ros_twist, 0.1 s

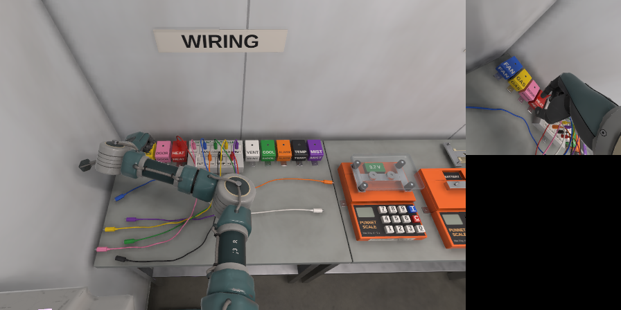R 608 95 152, 12 -26 -96, 98 16 9, 12, tips 15 28 124, 15 67 126, 7 43 74, -10 40 66, -21 39 59. Base. Camera 114 -176 910, 54 -2 -84, -2 -100 1

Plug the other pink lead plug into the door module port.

twist: {linear: {x: -0.205, y: 0.064, z: 0.005}, angular: {x: 0.71, y: 0.13, z: -0.09}}
gripper: {position: 0.012}
thumb: {thumb_x: 0.000, thumb_y: 0.000, thumb_z: 0.000}
index: {index_x: 0.000, index_y: 0.000, index_z: 0.000}
middle: {middle_x: 0.000, middle_y: 0.000, middle_z: 0.000}
ring: {ring_x: 0.000, ring_y: 0.000, ring_z: 0.000}
little: {little_x: 0.000, little_y: 0.000, little_z: 0.000}
cmd_vel: {linear: {x: 0.000, y: 0.000}, angular: {z: 0.00}}
